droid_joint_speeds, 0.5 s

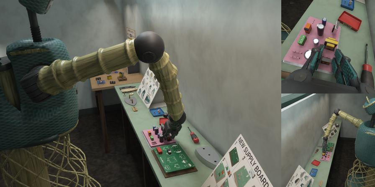R joints 113 25 23 104 18 -22 58, 685 -76 47, -4 63 -78, 100 6 0, 35. Torso joints 727. Camera 344 -1323 778, 14 93 -34, 98 -18 -7

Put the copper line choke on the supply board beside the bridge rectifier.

[0.00, 0.00, 0.00, 0.00, 0.00, 0.00, 0.00, 0.86, 0.000]
